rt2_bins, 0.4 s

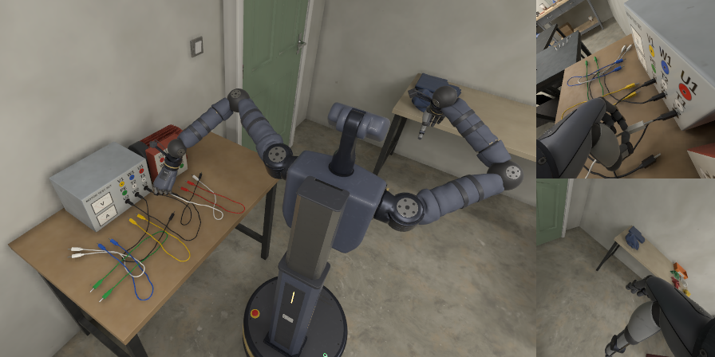R 505 -186 397, 0 0 -100, 100 0 0, 96, tips 15 -12 123, 21 106 124, 4 106 125, -13 107 122, -28 104 102. L -93 669 83, 19 20 -96, 98 6 21, 0, tips 17 -37 106, 19 -53 108, 7 -45 63, -10 -43 56, -22 -42 50. Base. Camera -773 -149 1107, 66 32 -68, 49 -87 7

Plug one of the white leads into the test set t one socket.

0 128 128 128 128 128 128 0 128 128 128 128 128 128 128 128 128 128 128 128 128 128 128 122 131 129 127 127 128 255 128 128 128 128 128 128 128 128 128 128 128 128 128 128 128 128 128 128
